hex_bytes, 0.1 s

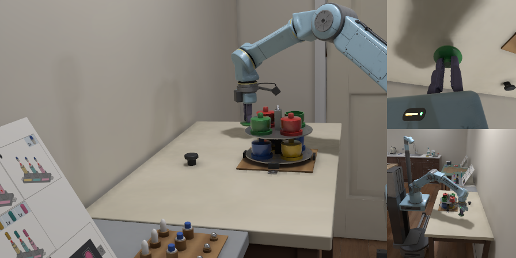R 159 360 1562, 0 100 0, 21 0 -98, 14. Base. Camera 1287, -1 24 97, 100 6 0

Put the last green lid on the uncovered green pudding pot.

8398FC766800800800FFF800800800
